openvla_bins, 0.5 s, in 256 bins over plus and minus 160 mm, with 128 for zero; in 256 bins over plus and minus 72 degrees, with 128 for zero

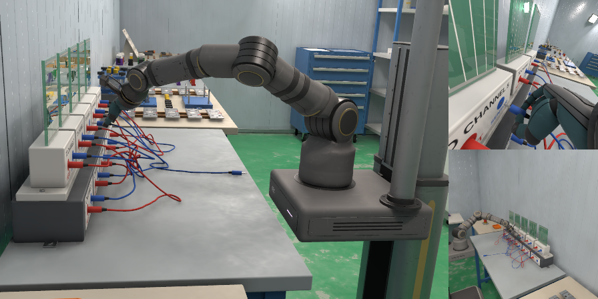R -325 -62 1373, -57 81 16, -11 -26 96, 3, tips 15 27 90, 15 47 92, 5 38 52. Base. Camera 439, 5 -96 -26

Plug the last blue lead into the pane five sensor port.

127 126 128 129 127 123 0 128 128 128 128 128 128 128 128 128 128 128 128
